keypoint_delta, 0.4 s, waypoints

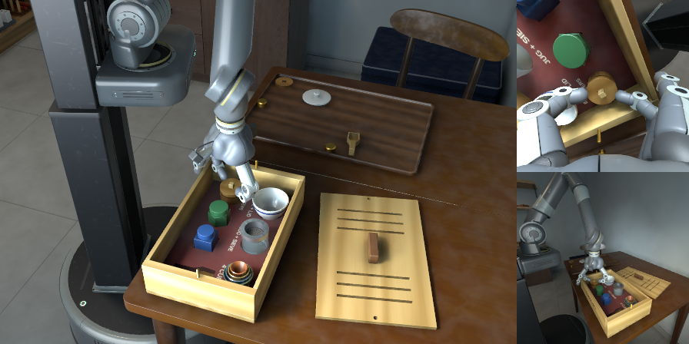R -55 872 995, -1 100 7, -59 -6 80, 44, tips 0 -36 159, 30 96 176, 0 31 161, -30 95 176. Base. Camera 936, 0 64 77, 100 -1 0

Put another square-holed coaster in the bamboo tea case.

R502506496488500520506498496t500510496i500500500m500484493r500501500 B500500500
